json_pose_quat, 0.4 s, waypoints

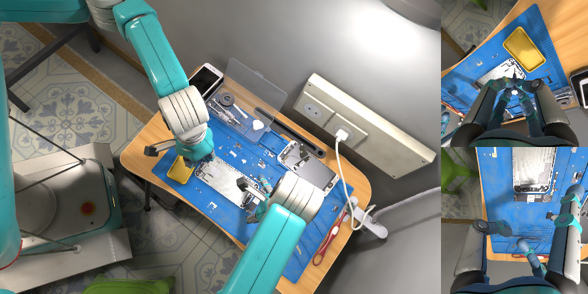R 640 -271 80, 0 0 -100, 99 -14 0, 16, tips 0 -15 111, 93 0 111, 0 14 111, -95 0 110. L 530 -91 96, 9 -6 -99, -73 67 -10, 4, tips 0 8 123, 9 0 123, 0 -9 123, -10 0 124. Base. Camera 474 -329 785, 15 33 -93, 95 -30 5
{"right": {"position": [0.640, -0.271, 0.080], "rotation": [0.002, -0.756, -0.655, 0.000], "gripper": 0.016, "thumb": [0.000, -0.015, 0.111], "index": [0.093, 0.000, 0.111], "middle": [0.000, 0.014, 0.111], "ring": [-0.095, 0.000, 0.110]}, "left": {"position": [0.530, -0.091, 0.096], "rotation": [0.030, -0.401, 0.914, -0.044], "gripper": 0.004, "thumb": [0.000, 0.008, 0.123], "index": [0.009, 0.000, 0.123], "middle": [0.000, -0.009, 0.123], "ring": [-0.010, 0.000, 0.124]}, "base": [0.000, 0.000, 0.000]}

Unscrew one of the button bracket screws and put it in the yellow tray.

{"right": {"index": [0.096, 0.000, 0.108], "middle": [0.000, 0.015, 0.111], "ring": [-0.096, 0.000, 0.108]}, "left": {"position": [0.529, -0.091, 0.094], "gripper": 0.000, "thumb": [0.000, 0.001, 0.118], "index": [-0.005, 0.002, 0.116], "middle": [0.001, 0.003, 0.117], "ring": [0.004, 0.002, 0.116]}}
